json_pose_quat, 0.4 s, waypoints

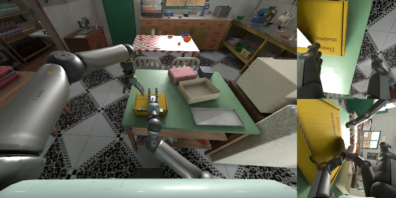R 581 -30 131, 96 0 -28, 28 0 96, 0, tips 0 -9 145, 23 86 141, 0 3 146, -23 89 140. L 673 114 127, 1 -5 -100, 3 100 -5, 126, tips 0 76 145, 23 -74 147, 0 -74 147, -23 -74 147. Base. Head 0 49. Camera 134 0 660, 66 0 -75, 0 -100 0
{"right": {"position": [0.581, -0.030, 0.131], "rotation": [0.425, 0.566, 0.566, 0.422], "gripper": 0.000, "thumb": [0.000, -0.009, 0.145], "index": [0.023, 0.086, 0.141], "middle": [0.000, 0.003, 0.146], "ring": [-0.023, 0.089, 0.140]}, "left": {"position": [0.673, 0.114, 0.127], "rotation": [0.003, 0.015, 1.000, -0.026], "gripper": 0.126, "thumb": [0.000, 0.076, 0.145], "index": [0.023, -0.074, 0.147], "middle": [0.000, -0.074, 0.147], "ring": [-0.023, -0.074, 0.147]}, "base": [0.000, 0.000, 0.000], "head": [-0.002, 0.850]}

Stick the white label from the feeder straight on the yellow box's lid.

{"right": {"position": [0.577, -0.030, 0.114], "rotation": [0.395, 0.584, 0.588, 0.395], "thumb": [0.000, 0.005, 0.138], "index": [0.023, 0.081, 0.144], "middle": [0.000, -0.019, 0.133], "ring": [-0.023, 0.091, 0.139]}, "left": {"position": [0.668, 0.108, 0.123], "thumb": [0.000, 0.075, 0.145], "index": [0.023, -0.073, 0.147]}, "head": [0.000, 0.849]}
